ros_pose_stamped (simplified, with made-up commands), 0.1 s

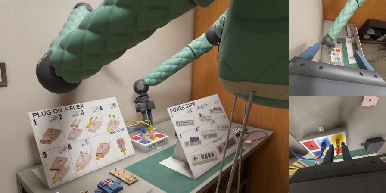R 645 -496 93, -29 9 -95, -29 -96 0, 24. L 730 -334 528, -39 -68 -62, -88 48 2, 110. Base. Camera 74 627 517, 46 -86 -21, -88 -47 0
right_pose: {position: {x: 0.6455, y: -0.4957, z: 0.0930}, orientation: {x: -0.978, y: 0.143, z: 0.150, w: 0.024}}
right_gripper: {position: 0.0240}
left_pose: {position: {x: 0.7305, y: -0.3340, z: 0.5278}, orientation: {x: 0.464, y: -0.772, z: 0.213, w: 0.379}}
left_gripper: {position: 0.1100}
base: {forward: 0.0000, left: 0.0000, turn_left: 0.000}

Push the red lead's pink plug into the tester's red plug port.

right_pose: {position: {x: 0.6525, y: -0.5005, z: 0.1271}, orientation: {x: -0.981, y: 0.162, z: 0.108, w: 0.012}}
left_pose: {position: {x: 0.7290, y: -0.3342, z: 0.5285}, orientation: {x: 0.464, y: -0.772, z: 0.213, w: 0.378}}
base: {forward: 0.0001, left: 0.0001, turn_left: 0.000}
